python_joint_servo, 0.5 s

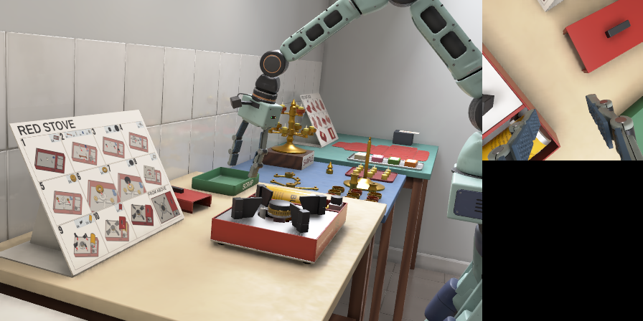R joints -9 36 -2 94 -4 37 -61, 619 60 957, 23 -3 -97, 92 -33 23, 66. Torso joints 384. Base. Camera 110 1331 1236, 37 -91 -19, -92 -39 8
arm.servo_j([-0.150, 0.630, -0.031, 1.644, -0.064, 0.643, -1.059])
arm.gripper.move(0.066)
torso.move(0.384)
base.move(0.000, 0.000, 0.000)

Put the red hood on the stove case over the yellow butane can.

arm.servo_j([-0.089, 0.750, 0.092, 1.462, -0.279, 0.600, -1.534])
